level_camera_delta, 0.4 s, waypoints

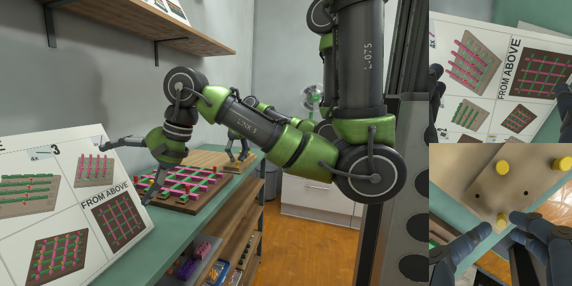R 101 272 963, 1 100 0, 91 0 42, 20, tips 0 -19 146, 12 19 147, -12 18 147. L -193 170 477, -81 56 17, 55 83 -12, 126, tips 0 75 145, 12 -74 147, -12 -74 147. Base. Camera 336, 0 21 98, 100 0 0

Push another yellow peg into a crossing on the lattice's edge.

R500518500500500500486t500507500i500493500m500491500 L500500500 B500500500
